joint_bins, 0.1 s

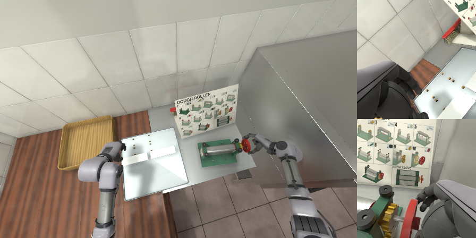R joints 6 34 72 71 -55 -16, 467 -425 107, -8 47 -88, 100 4 -6, 75, tips 15 0 124, 25 93 125, 5 87 125, -11 40 64, -27 38 58. L joints -15 6 125 4 -74 4, 390 291 218, 0 0 -100, -100 0 0, 33, tips 15 -23 124, 23 -71 126, 5 -71 126, -11 -40 66, -27 -37 59. Torso joints 746. Base. Head 0 63. Camera 223 0 939, 45 0 -89, 0 -100 0

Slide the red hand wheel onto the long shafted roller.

127 128 129 127 128 129 160 128 129 128 128 128 128 128 128 128 128 128 128 128 128 128 128 128 128 128 128 128 88 128 128 128 128 128 128 128 128 128 128 128 128 128 128 128 128 128 128 128 128 128
